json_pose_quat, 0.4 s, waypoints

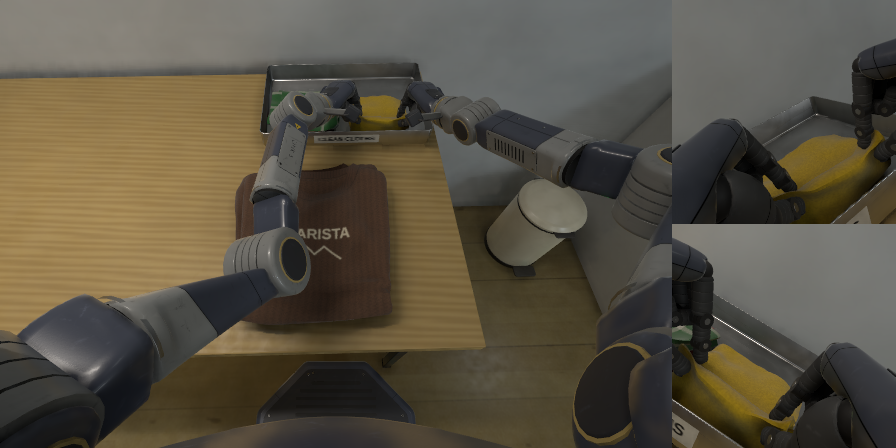R 727 -159 864, 34 30 -89, 90 17 40, 2, tips 17 29 124, 17 48 125, 6 45 63, -11 43 56, -22 42 51. L 726 -53 867, 26 -44 -86, -89 24 -39, 0, tips 17 -35 125, 17 -53 126, 7 -45 63, -11 -43 56, -22 -42 51. Base. Head 0 60. Camera 101 -1 1429, 49 0 -87, 0 -100 0
{"right": {"position": [0.727, -0.159, 0.864], "rotation": [0.040, 0.603, 0.764, 0.228], "gripper": 0.002, "thumb": [0.017, 0.029, 0.124], "index": [0.017, 0.048, 0.125], "middle": [0.006, 0.045, 0.063], "ring": [-0.011, 0.043, 0.056], "little": [-0.022, 0.042, 0.051]}, "left": {"position": [0.726, -0.053, 0.867], "rotation": [0.023, 0.557, -0.787, 0.264], "gripper": 0.000, "thumb": [0.017, -0.035, 0.125], "index": [0.017, -0.053, 0.126], "middle": [0.007, -0.045, 0.063], "ring": [-0.011, -0.043, 0.056], "little": [-0.022, -0.042, 0.051]}, "base": [0.000, 0.000, 0.000], "head": [0.000, 1.050]}

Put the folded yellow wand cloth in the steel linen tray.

{"right": {"position": [0.726, -0.159, 0.867], "rotation": [0.036, 0.603, 0.764, 0.226], "gripper": 0.028, "thumb": [0.015, 0.015, 0.124], "index": [0.016, 0.077, 0.125], "middle": [0.006, 0.043, 0.071], "ring": [-0.010, 0.041, 0.063], "little": [-0.021, 0.039, 0.059]}, "left": {"position": [0.726, -0.053, 0.868], "rotation": [0.029, 0.554, -0.789, 0.262], "gripper": 0.029, "thumb": [0.015, -0.015, 0.124], "index": [0.015, -0.078, 0.125], "middle": [0.007, -0.044, 0.072], "ring": [-0.010, -0.040, 0.065], "little": [-0.021, -0.040, 0.056]}, "head": [-0.001, 1.051]}
